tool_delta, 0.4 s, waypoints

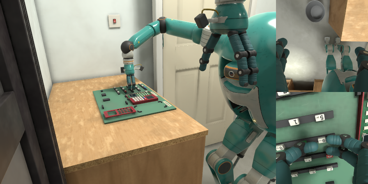R -59 336 994, 1 100 -6, 22 -6 -97, 13, tips 0 -15 129, 12 15 131, -12 14 130. L 198 111 434, 0 100 0, -31 0 95, 126, tips 0 75 145, 12 -74 147, -12 -74 147. Base. Camera 354, -2 33 94, 100 5 0

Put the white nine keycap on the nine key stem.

R500500501500500500491t500504500i500495500m500496500 L500500500 B500500500
